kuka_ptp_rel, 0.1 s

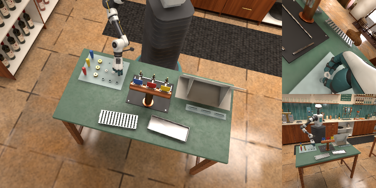R joints -31 56 103 20 -34 46, 343 -490 42, 4 -1 -100, 97 -25 4, 13, tips 15 34 124, 24 62 125, 6 62 125, -10 42 57, -21 41 52. Torso joints 437. Base. Camera 1274 -680 1552, -42 17 -89, 27 96 6

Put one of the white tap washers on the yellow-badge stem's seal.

PTP_REL {A1 0.67, A2 3.01, A3 1.68, A4 1.98, A5 -1.41, A6 1.03}
GRIP(0.3)
